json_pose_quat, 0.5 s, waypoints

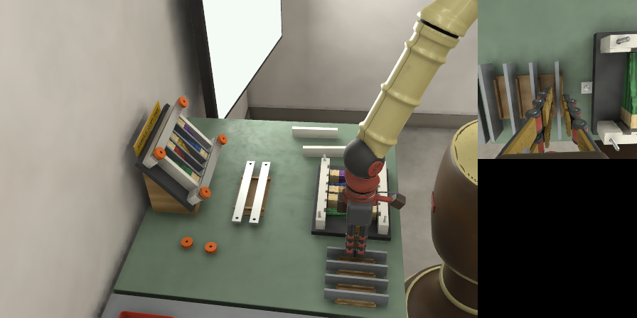R 412 270 51, 0 0 -100, 1 -100 0, 15. Base. Camera 451 1081 1022, 20 -73 -65, -98 -19 -8
{"arm": {"position": [0.412, 0.270, 0.051], "rotation": [0.001, 1.000, 0.005, 0.001], "gripper": 0.015}, "base": [0.000, 0.000, 0.000]}

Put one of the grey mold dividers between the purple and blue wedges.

{"arm": {"position": [0.412, 0.270, 0.052], "rotation": [0.002, 1.000, 0.005, 0.001], "gripper": 0.003}}
